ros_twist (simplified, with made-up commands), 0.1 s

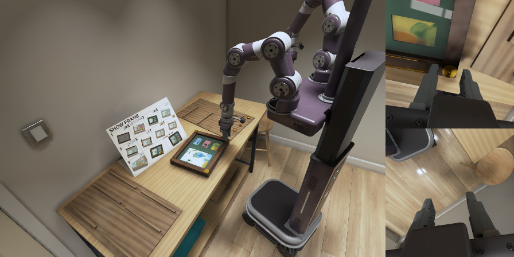R 315 -268 317, 1 0 -100, 98 -18 1, 50. L 326 257 67, 0 0 -100, 36 -93 0, 36. Base. Camera -336 969 870, 65 -46 -60, -63 -77 -9

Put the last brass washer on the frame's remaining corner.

right_twist: {linear: {x: 0.000, y: 0.000, z: 0.000}, angular: {x: 0.00, y: 0.00, z: 0.00}}
right_gripper: {position: 0.050}
left_twist: {linear: {x: 0.040, y: -0.104, z: 0.117}, angular: {x: -0.05, y: 0.05, z: -0.43}}
left_gripper: {position: 0.036}
cmd_vel: {linear: {x: 0.000, y: 0.000}, angular: {z: 0.00}}
